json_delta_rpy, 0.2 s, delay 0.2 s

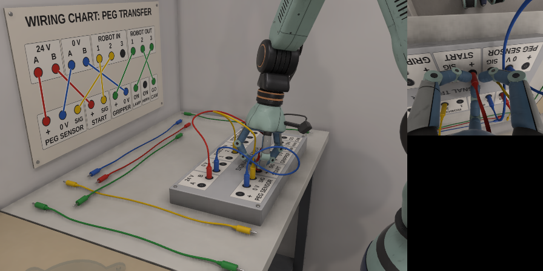R 299 -176 55, 10 15 -98, 62 77 17, 14, tips 0 -15 133, 13 8 132, -13 8 132. Base. Camera 139 612 436, 33 -87 -36, -94 -35 -1

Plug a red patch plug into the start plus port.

{"arm": {"thumb": {"thumb_x": 0.0, "thumb_y": 3.5, "thumb_z": -0.3}, "index": {"index_x": -2.6, "index_y": -1.4, "index_z": 0.3}, "middle": {"middle_x": 2.7, "middle_y": -1.2, "middle_z": 0.5}}}
